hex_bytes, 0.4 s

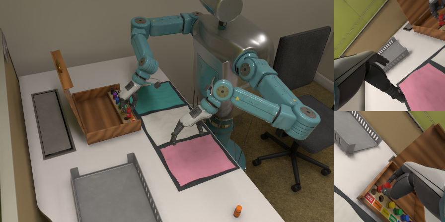R -128 835 979, 0 100 1, -86 0 -50, 6, tips 15 32 124, 16 62 125, 7 45 63. L 117 754 745, 0 100 0, 91 0 42, 96, tips 15 12 123, 21 -106 124, 4 -106 125. Base. Camera 955, 3 65 76, 100 -5 0

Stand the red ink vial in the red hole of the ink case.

81780D956800800800FFF800800800800800800800800800800800800800800800000800800800800800800800800800800800800
